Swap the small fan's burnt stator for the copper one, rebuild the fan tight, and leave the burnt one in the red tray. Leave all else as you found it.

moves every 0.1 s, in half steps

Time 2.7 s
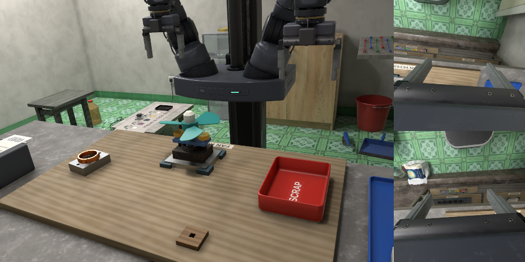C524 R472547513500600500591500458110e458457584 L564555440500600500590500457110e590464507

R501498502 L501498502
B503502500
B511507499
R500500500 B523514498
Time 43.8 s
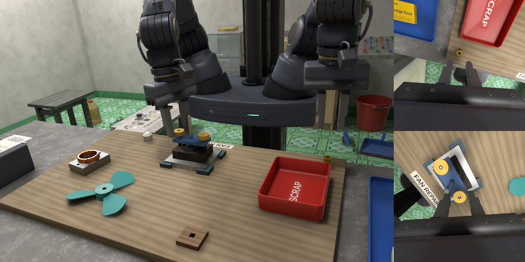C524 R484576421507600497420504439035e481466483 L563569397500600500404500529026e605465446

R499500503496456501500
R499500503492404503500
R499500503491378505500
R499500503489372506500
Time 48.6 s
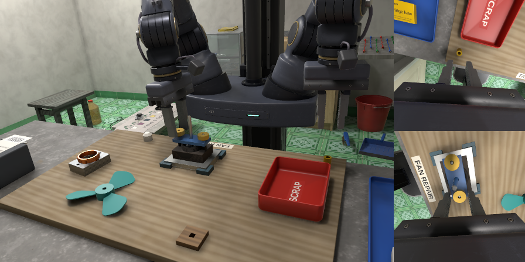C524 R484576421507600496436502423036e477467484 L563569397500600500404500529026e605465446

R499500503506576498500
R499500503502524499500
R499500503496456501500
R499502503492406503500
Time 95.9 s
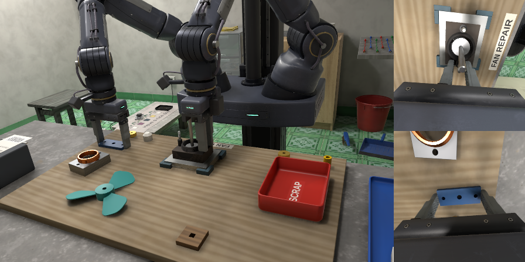C524 R435593448500600500411500545083e423490512 L499583413500600500545500589022e532472461

hold
hold
hold
hold
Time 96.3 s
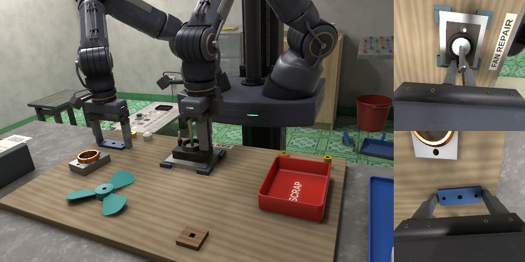C524 R435593448501600500411500545096e423491512 L499583413500600500545500589011e532472461

hold
hold
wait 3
R503486501 L503480501
R504468499500502500495 L503460501
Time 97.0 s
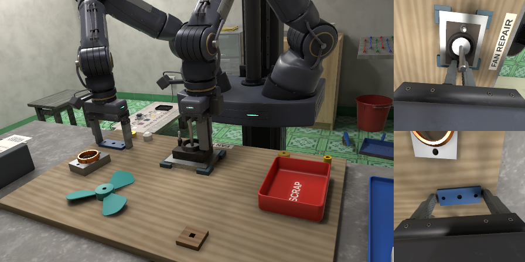C524 R435592448500600500411500545096e423490513 L499582413500600500545500589010e533471461

R512434493498510501500 L503444503
R527412486500524500472e528460513 L507440502
R560418467500554500500e535464485 L526446497
R592440449500584500467e540470451 L550458492
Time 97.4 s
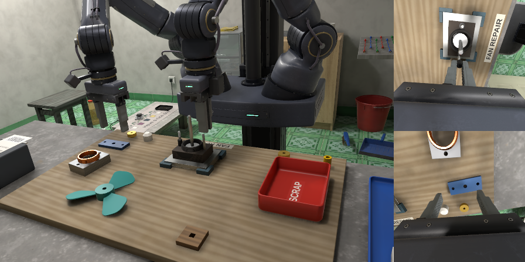C524 R440578445500600500421500561068e429483514 L500571413500600500545500589010e539467464

R616456439500604500500e545474430 L586486486
R618462438500608500474 L614510480
R619466435500612500500 L628524479e552482479
R621472435500612500493 L634528477
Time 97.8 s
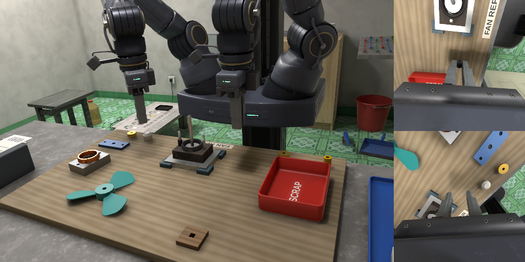C524 R464570432500600500483500599028e439478499 L521571409500600500545500589010e550461462

R609484441500602500500 L632530477
R591494452499586498500 L630530478
R556508471499554498500 L617526483
R527516486499528498500 L603526486
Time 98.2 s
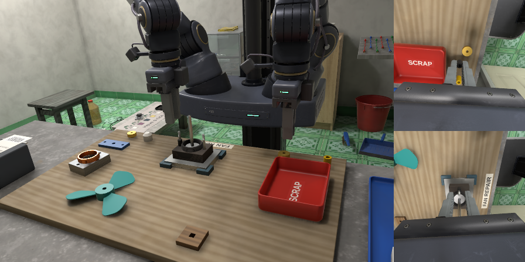C524 R482569422500600500541500591022e450477486 L547577405500600500545500589010e561460455

R509514497500510500500 L569536490
L532548495
L509548501
L503536501
